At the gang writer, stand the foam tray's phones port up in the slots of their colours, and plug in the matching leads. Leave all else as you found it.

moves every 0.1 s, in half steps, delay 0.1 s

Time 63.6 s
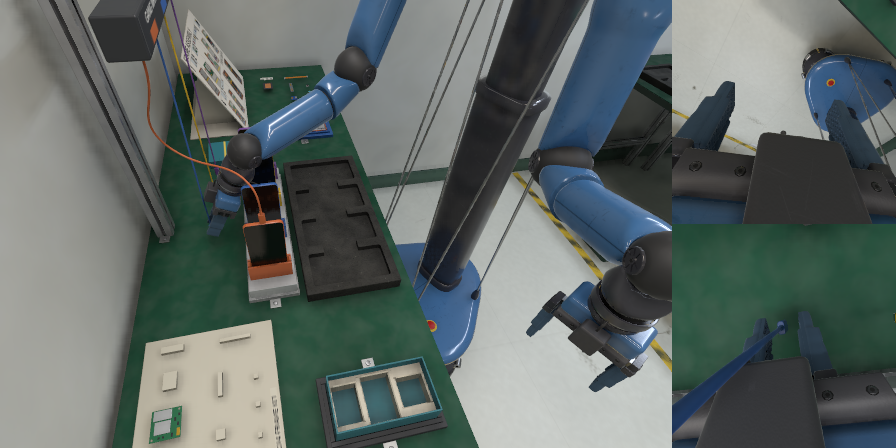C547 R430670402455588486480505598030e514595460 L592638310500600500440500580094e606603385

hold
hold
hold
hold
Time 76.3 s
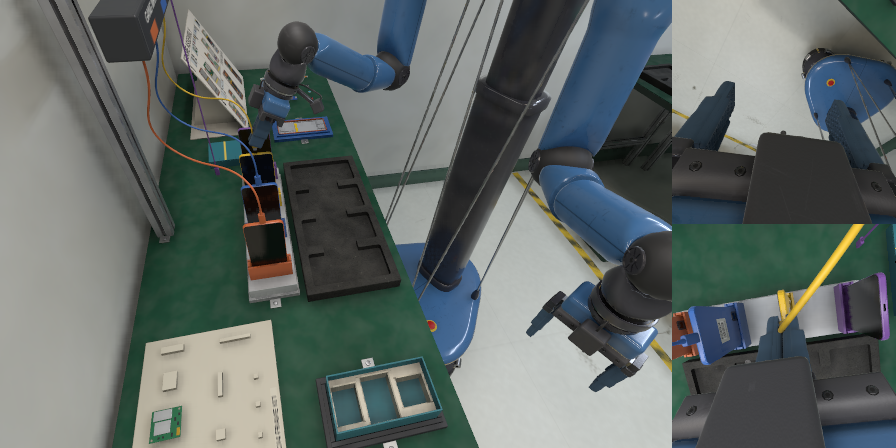C547 R458623424455589491479500598006e538604480 L592638310500600500440500580094e606603385

R500504500
R500508500
R500510500
R500508500
R500508500
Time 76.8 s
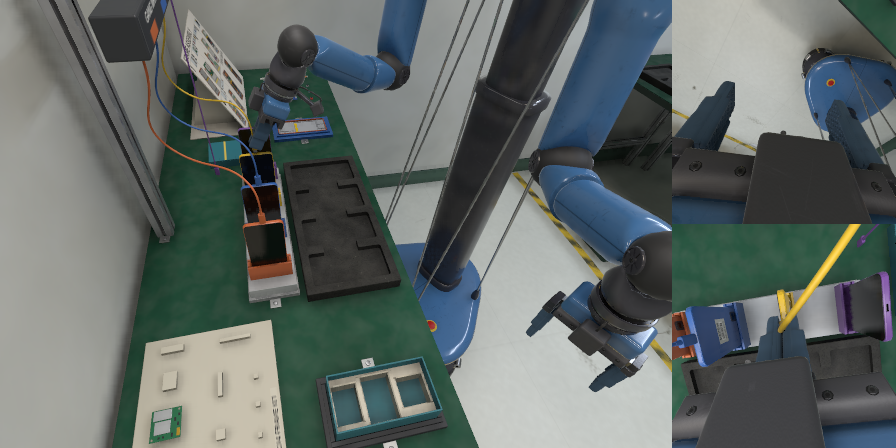C547 R458624424455589491479500598006e538604480 L592638310500600500440500580094e606603385

R500508500
R500512500
R500518500501500497500
R500522500
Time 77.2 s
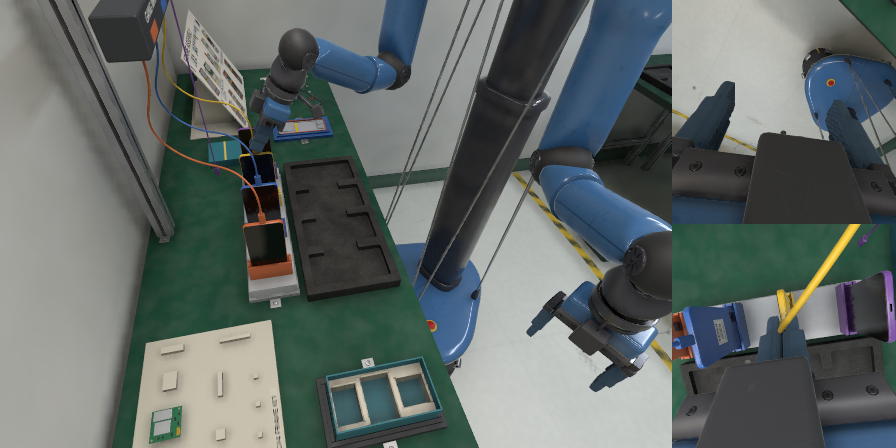C547 R458625424455589490479500598006e539604480 L592638311500600500440500580094e606603385

R498524501502500495500
R499524503
hold
hold
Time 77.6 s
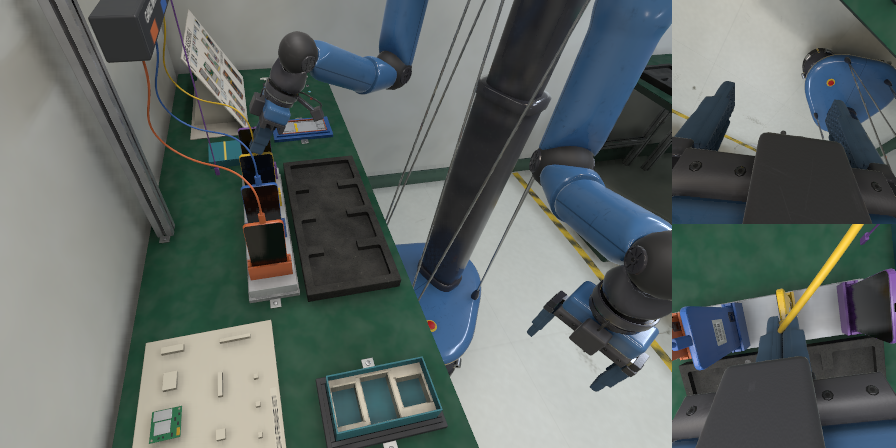C547 R458627424455589490479500598006e539604480 L592638311500600500440500580094e606603385

R501510502501500497500
R501502502502500499500
R498498501
R500496500500500500500
hold
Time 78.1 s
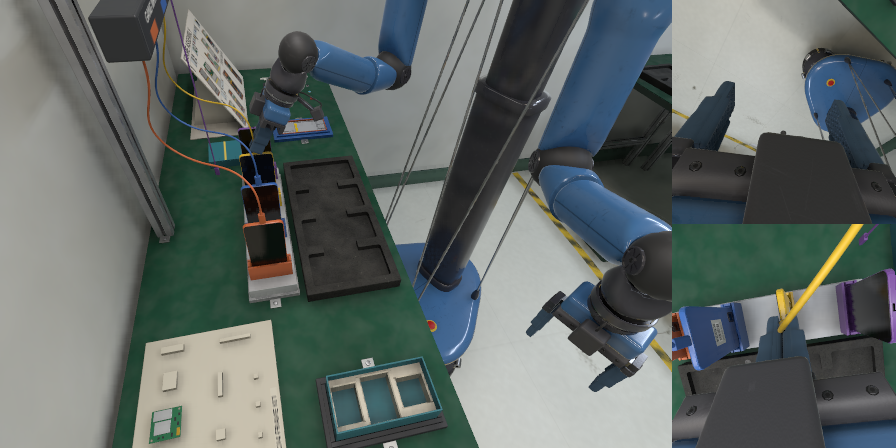C547 R458627424455589491479500598006e539604480 L592638310500600500440500580094e606603385

hold
R500496500
R500496500
hold
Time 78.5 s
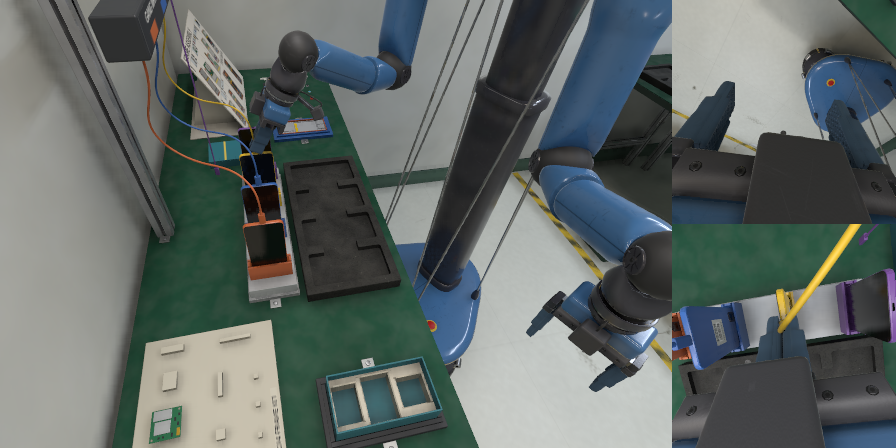C547 R458626424455589491480500598006e539604481 L592638311500600500440500580094e606603385

hold
R500502500
R500504500500500500524
hold
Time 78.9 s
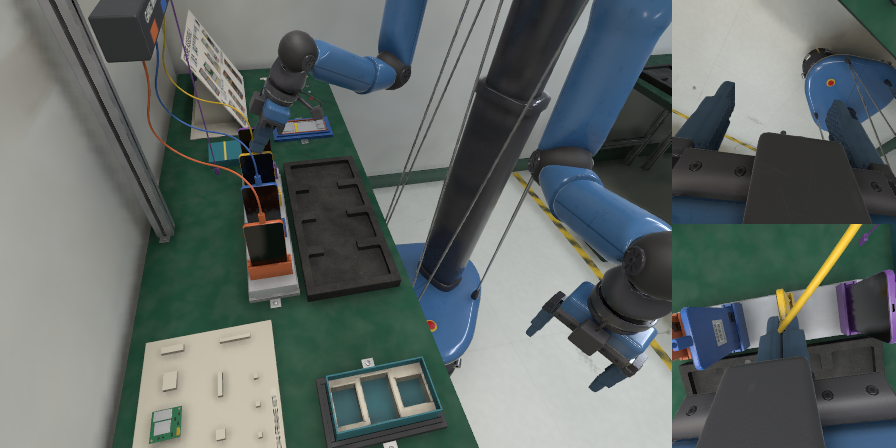C547 R458626424455589491480500598006e539604481 L592638310500600500440500580094e606603385

hold
hold
hold
hold
hold
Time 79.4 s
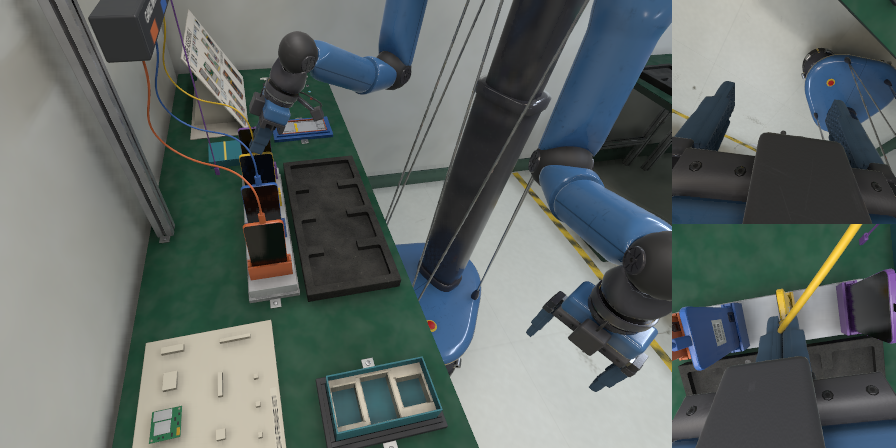C547 R458627424455589491480500598006e539604481 L592638311500600500440500580094e606603385

hold
hold
hold
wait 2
R513492504
